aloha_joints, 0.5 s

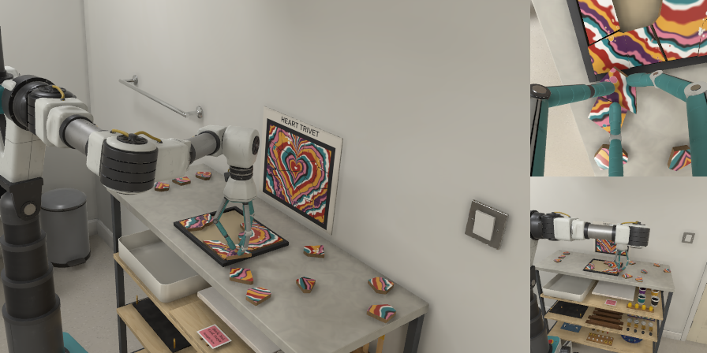R joints 86 101 -94 126 85 -82 75, 347 -532 54, 0 -1 -100, 65 -76 0, 24, tips 0 -12 196, 20 6 199, -20 7 200. Torso joints 390. Base. Camera -549 -1445 792, 68 63 -38, 70 -72 6
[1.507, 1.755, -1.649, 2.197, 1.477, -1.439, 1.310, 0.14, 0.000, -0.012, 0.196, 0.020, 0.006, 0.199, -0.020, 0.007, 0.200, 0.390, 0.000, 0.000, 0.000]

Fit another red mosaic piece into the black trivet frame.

[1.529, 1.737, -1.668, 2.239, 1.479, -1.444, 1.492, 0.05, 0.000, -0.013, 0.197, 0.006, 0.004, 0.195, -0.006, 0.004, 0.196, 0.390, 0.000, 0.000, 0.000]
